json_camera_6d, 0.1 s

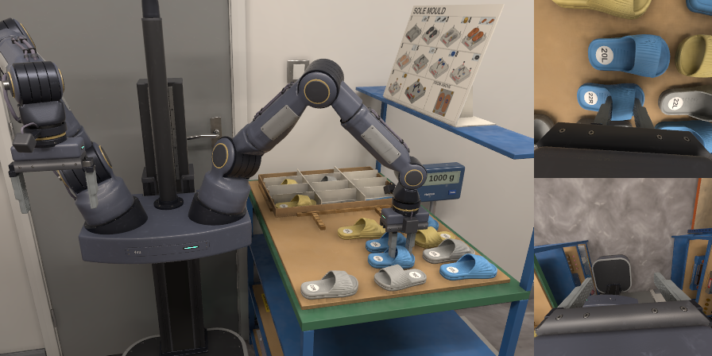R -388 48 808, 0 93 36, -98 7 -17, 110. L 353 195 1142, 0 93 36, 99 -6 14, 35. Base. Camera 642, 0 -93 -36
{"right": {"position": [-0.388, 0.048, 0.808], "rotation": [0.181, 0.358, -0.916, -0.984, 0.067, -0.168], "gripper": 0.110}, "left": {"position": [0.353, 0.195, 1.142], "rotation": [-0.150, -0.355, 0.923, 0.989, -0.056, 0.139], "gripper": 0.035}, "base": [0.000, 0.000, 0.000]}

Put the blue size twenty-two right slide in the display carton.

{"right": {"position": [-0.388, 0.047, 0.808], "rotation": [0.181, 0.357, -0.916, -0.984, 0.068, -0.168], "gripper": 0.110}, "left": {"position": [0.353, 0.168, 1.133], "rotation": [-0.150, -0.353, 0.923, 0.989, -0.057, 0.139], "gripper": 0.033}, "base": [0.000, 0.000, 0.000]}
